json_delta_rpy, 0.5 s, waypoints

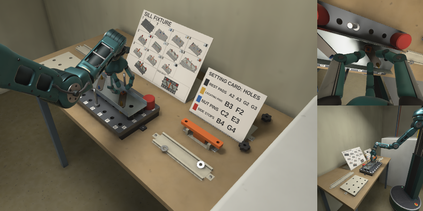R 604 -137 124, 3 -14 -99, -78 -62 7, 30, tips 0 -23 152, 21 12 152, -20 12 152. Base. Camera -233 -387 776, 75 9 -66, 13 -99 1

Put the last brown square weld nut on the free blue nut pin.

{"arm": {"position": {"x": -8.2, "y": -7.5, "z": 8.6}, "rotation": {"roll": -15.5, "pitch": 3.8, "yaw": 36.6}, "thumb": {"thumb_x": 0.0, "thumb_y": -0.1, "thumb_z": 0.7}, "index": {"index_x": -0.6, "index_y": -0.3, "index_z": 0.7}, "middle": {"middle_x": 0.1, "middle_y": 0.4, "middle_z": 0.9}}}
